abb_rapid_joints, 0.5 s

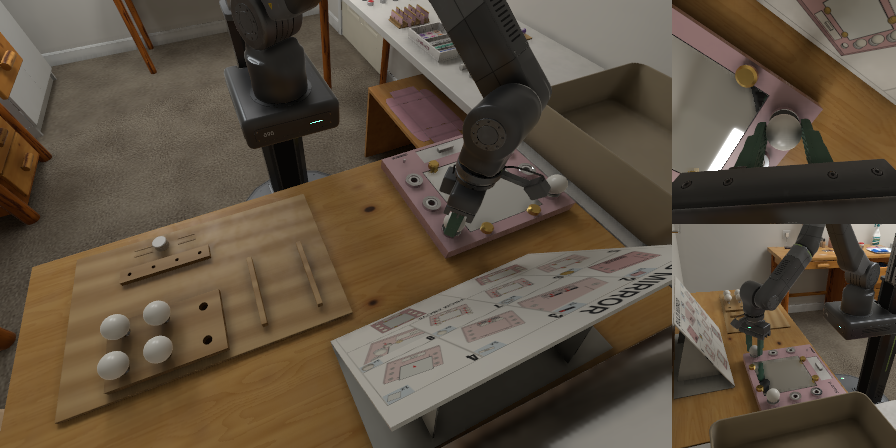R joints -26 55 75 0 50 167, 598 194 58, 0 0 -100, 64 -77 0, 38. Torso joints 464. Base. Camera 858 -136 553, -56 19 -81, 36 93 -3
MoveAbsJ [-26.4,54.8,75.3,-0.1,49.7,166.9], vmax, fine, tool0;
g_MoveTo 38.2;
Set_torso [464.0];
Set_base [0.0,0.0,0.0];

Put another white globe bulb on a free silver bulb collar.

MoveAbsJ [-26.5,54.1,75.1,-0.2,50.8,167.5], vmax, fine, tool0;
g_MoveTo 53.2;
